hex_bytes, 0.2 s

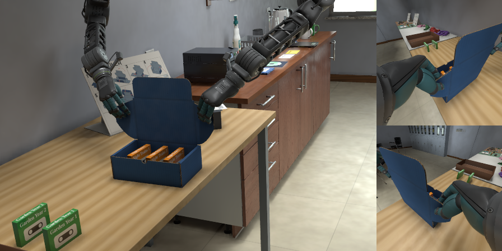R -241 463 1602, 50 87 -3, -6 0 -100, 0, tips 15 41 124, 21 53 125, 3 52 124, -12 50 120. L 15 461 1486, -37 87 33, 67 1 74, 0, tips 16 -39 124, 21 -51 125, 4 -50 124, -13 -48 120. Base. Camera 644, -2 31 95, 100 7 0

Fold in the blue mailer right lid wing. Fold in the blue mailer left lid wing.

7EE84A8039B881251FFFF8008008008008008008008008008008008007F17A27FA6617FBAEBFFF7F77EE7F580380B7F48008008008007F1802800800800
